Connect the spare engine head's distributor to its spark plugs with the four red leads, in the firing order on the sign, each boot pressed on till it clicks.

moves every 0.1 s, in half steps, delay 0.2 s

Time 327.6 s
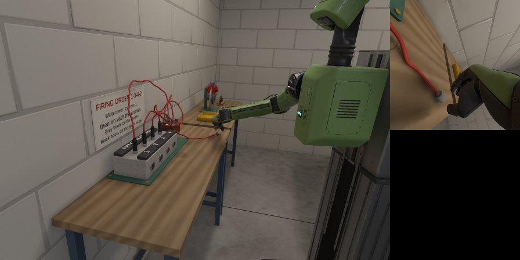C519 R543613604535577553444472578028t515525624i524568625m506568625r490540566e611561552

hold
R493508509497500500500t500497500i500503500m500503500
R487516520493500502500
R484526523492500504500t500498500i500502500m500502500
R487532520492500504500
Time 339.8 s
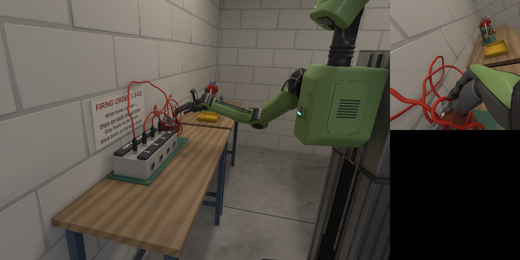C519 R476582581414550512516504599004t514533625i524546624m507560626r490543555e584578539

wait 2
R516488500504502498500
R532480502508504493500
R542478505513502487500
R544484509519500479500
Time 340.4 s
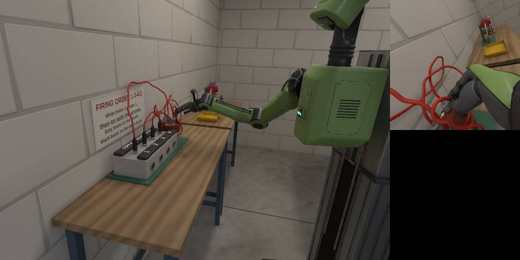C519 R478581581415551513517502599004t514533625i524546624m507560626r490543555e586576541

R541490512521500473500
R536498516521498470500
R533502516520498468500
R532504518519498466500
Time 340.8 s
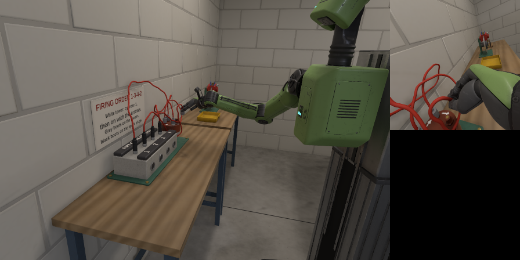C519 R487578584423561521516487598004t514533625i524546624m507560626r490543555e592571546

R529506518517498465500
R528508519517496465500
R530510521517496465500
R534512522514496466500
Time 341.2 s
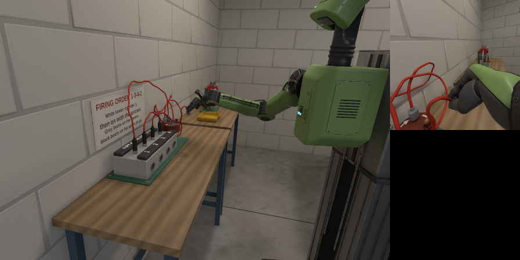C519 R493580587437572528510472595004t514533625i524546624m507560626r490543555e594569548

R539518525514498466500
R543526526513500464500
R547540527511500463500
R550550527510498462500
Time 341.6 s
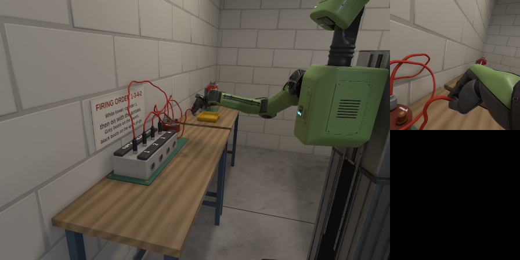C519 R501583592456582536500460592004t514533625i524546624m507560626r490543555e596566550

R548550523507496462500
R544542519507496462500
R539534518507496462500
R538532517507494462500
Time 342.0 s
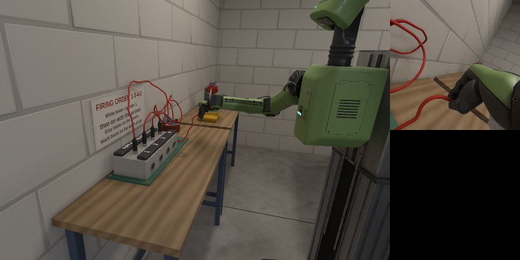C519 R512592598478588542487455588004t514533625i524546624m507560626r490543555e601565551

R539532515506492464500
R539532515506492464500
R539532515504492462500
R539534515501492463500
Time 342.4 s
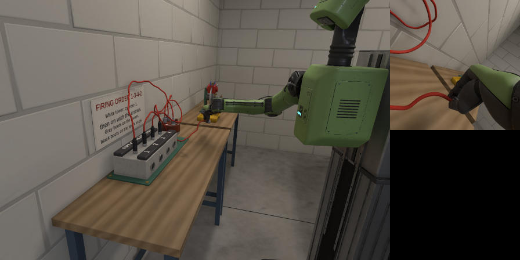C519 R521600602500589545471456585004t514533625i524546624m507560626r490543555e603564551

R536538513500492467500
R533538513499492469500
R531542512498492473500
R527544511497492478500
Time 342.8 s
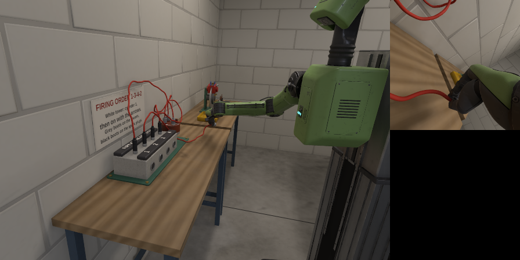C519 R531608606522585548454465582004t514533625i524545624m507560626r490543555e605566551

R521546506495494483500
R515544504495496491500
R507536501495496496500
R504526498496498499500
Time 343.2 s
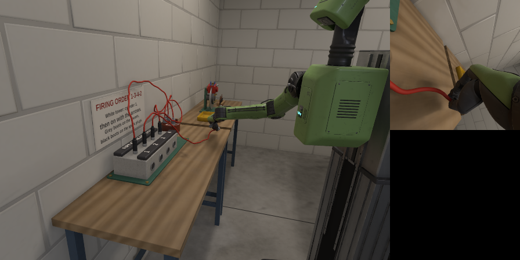C519 R536616608531582547446474580004t514533625i524545624m507560626r490543555e606568549

R501514498
hold
hold
hold
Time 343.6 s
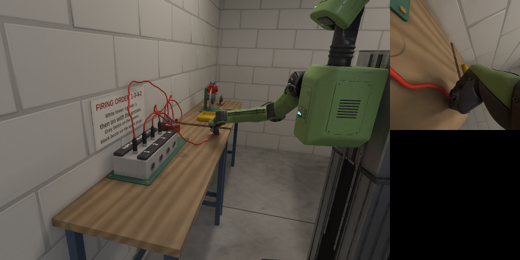C519 R537622608532583545445478580004t514533625i524545624m507560626r490543555e606570548

hold
R501502498500498500500
R503504500
R502504501
hold
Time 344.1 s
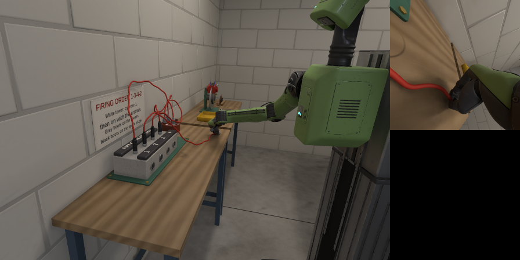C519 R537622608532583545444478580004t514533625i524545624m507560626r490543555e606570548

hold
Rm499493497
Ri498496498r500500501
Rt502509497i500502500m500497498r500499503
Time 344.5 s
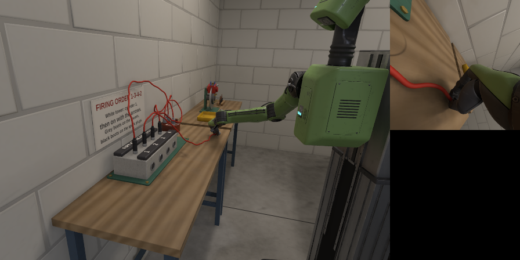C519 R537622608532583545444478580004t514533625i524545624m507560626r490543555e606570548

Rt501498499i502515502m500506499r500499505
Rt501491500i501519501m500511500r500496507
Rt502489500i500524500m500511500r500498507
Rt501489500m500509500r500499506
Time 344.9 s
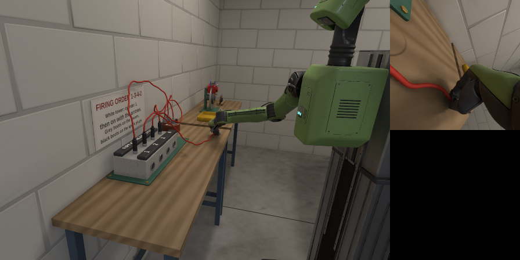C519 R537622608532583545444478580009t514533624i524551626m506562625r490542559e606571548

Rt500495500i499509500m500503500
hold
Rm500499500
hold
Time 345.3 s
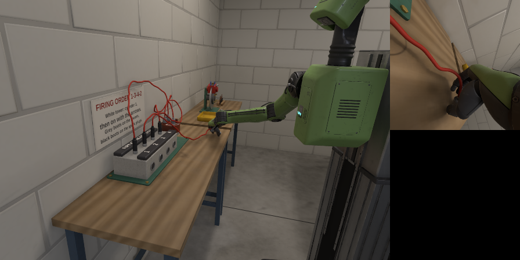C519 R537622608532583545444478580034t515522624i524571625m506572625r490540566e606570548

hold
hold
R501496498t501500500
R502480497504500498500
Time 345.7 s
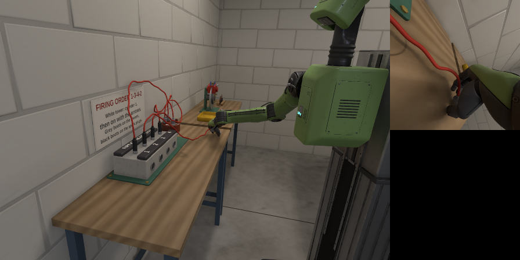C519 R537622608532583545444478580035t515522624i523571625m506572625r490540566e606570548

R507462495509498495500t500501500
R514456488513492490500
R522462482513488487500
R520476480510488487500
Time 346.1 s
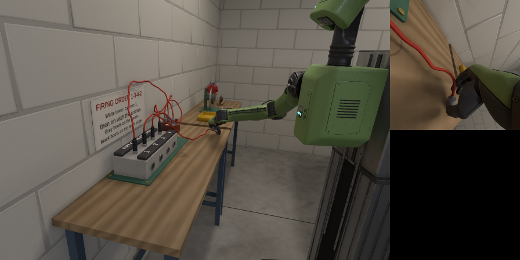C519 R538617607533581549442476578034t515522624i523571625m506572625r490540566e607568549

R515488484507490491500
R507496491
hold
hold
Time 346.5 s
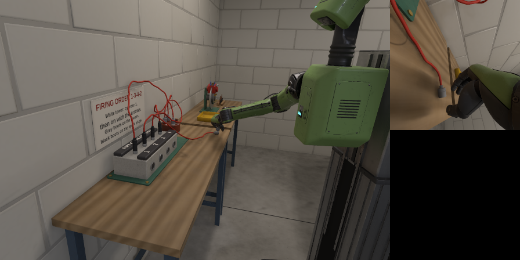C519 R542612604535574558434475571034t515523624i523571625m506572625r490540566e612559553

hold
B501500500
B510500500
B525500500
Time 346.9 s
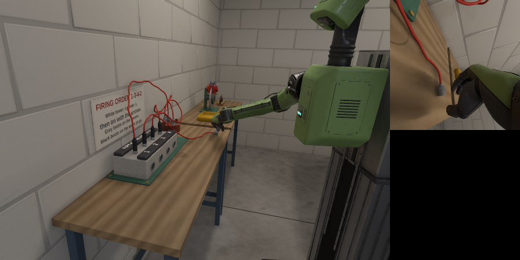C519 R542612604535574557435475571034t515523624i523571625m506572625r490540566e612559553

R496502499500500497500 B541500500
B550500500
B552500500
B546500500
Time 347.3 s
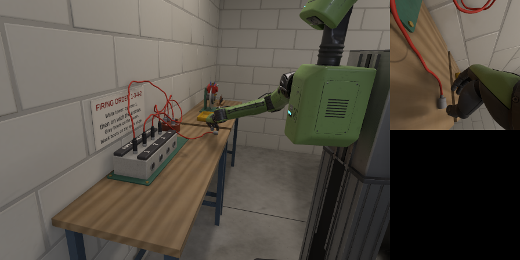C519 R531612605535574557434476571034t515523624i523571625m506572625r490540566e604559554

B532500500
B514500500
hold
hold
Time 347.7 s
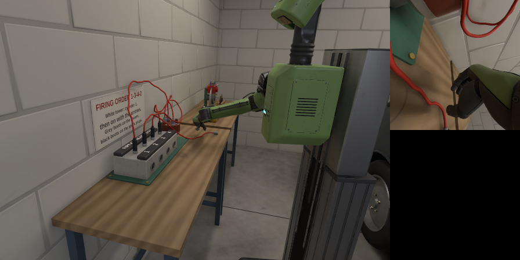C519 R513613606536574557434476572034t515523624i523571625m506572625r490540566e585560555

hold
hold
hold
hold
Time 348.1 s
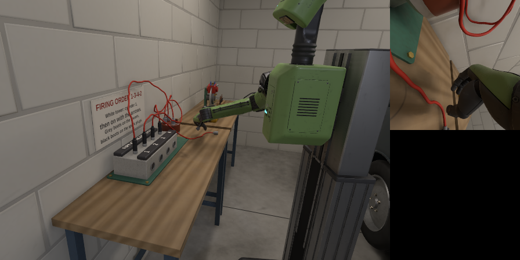C519 R514613606536574557434476572034t515523624i523571625m506572625r490540566e584560555

hold
R508496509502508501500
R515494520502518501500
R525492527502530504500
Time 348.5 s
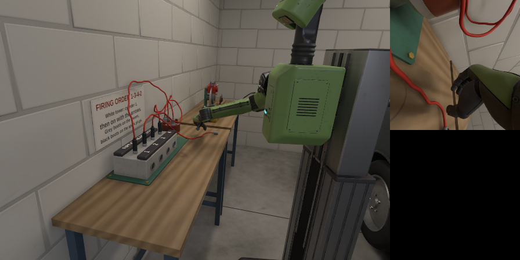C519 R515612607536574557436476573034t515523624i523571625m506572625r490540566e584560555

R528490529502534504500
R531490529502538504500
R533492523499538504500
R534496519499540504500
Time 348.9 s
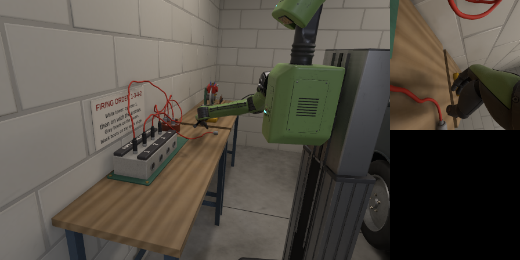C519 R520611612546575548455474585034t515523624i523571625m506572625r490540566e580563554

R534496514498540503500
R532500508496538502500
R530500501496538502500
R528504494493538502500
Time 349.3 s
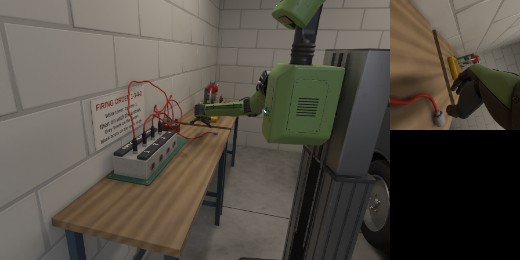C519 R527610615556577532481475595034t515523624i523571625m506572625r490540566e575566552

R526504490493536502500
R520504488493532502500
R517504485493528499500
R513504487493522499500
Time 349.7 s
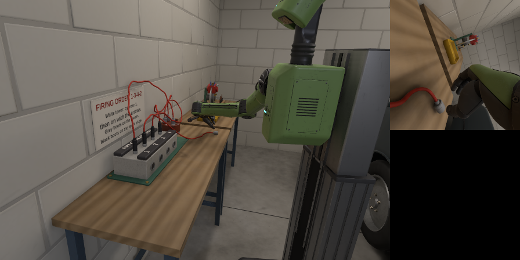C519 R532612612560579513507479598034t515523624i523571625m506572625r490540566e569569550

R509504489494516501500
R503502492497510500500
hold
hold
